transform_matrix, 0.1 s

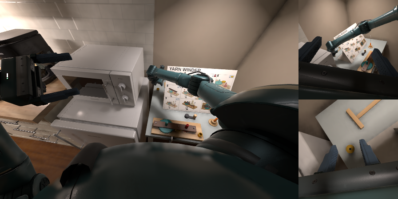R 630 -399 894, 28 -46 -84, -85 -52 0, 49. L 413 51 1260, -2 -100 -7, -92 4 -38, 110. Base. Head -28 49. Camera 99 -36 1420, 59 -31 -75, -46 -89 0
right matrix: 0.444 -0.851 0.280 0.630 -0.715 -0.525 -0.462 -0.399 0.540 0.005 -0.841 0.894; gripper: 0.049
left matrix: -0.380 -0.925 -0.019 0.413 -0.057 0.044 -0.997 0.051 0.923 -0.378 -0.070 1.260; gripper: 0.110
base: 0.000 0.000 0.000
head: -0.480 0.849

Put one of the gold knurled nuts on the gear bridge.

right matrix: 0.446 -0.850 0.281 0.630 -0.714 -0.527 -0.461 -0.398 0.540 0.005 -0.842 0.893
